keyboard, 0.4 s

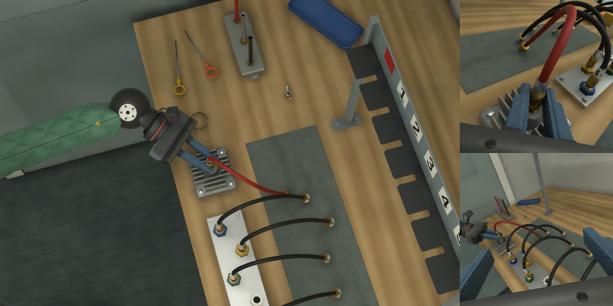R -19 1356 160, 32 22 92, 94 3 -34, 110. L -97 1560 575, 80 38 -47, -51 -1 -86, 17. Camera 2430, -3 93 36, 100 3 0

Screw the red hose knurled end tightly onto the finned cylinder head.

L> f1 w1 e18 x17
